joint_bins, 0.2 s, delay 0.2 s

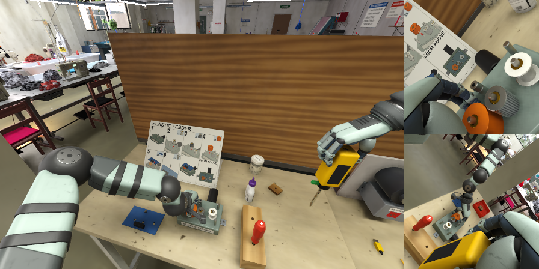R joints 158 33 13 78 -17 -84 -75, 472 -253 405, 0 0 -100, -4 100 0, 35, tips 15 10 105, 20 57 105, 5 58 105, -9 58 102. L joints 108 29 55 116 51 32 -15, 495 116 66, 0 0 -100, -100 10 0, 38, tips 13 -11 104, 20 -61 106, 5 -63 105, -9 -36 47. Torso joints 782. Base. Camera 142 14 673, 81 14 -56, 17 -99 0

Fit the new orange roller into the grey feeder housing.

128 128 128 128 128 128 128 64 128 128 128 128 128 128 128 128 128 128 128 128 128 128 128 128 128 128 128 133 128 130 128 128 126 128 128 126 128 128 128 128 128 128 128 128
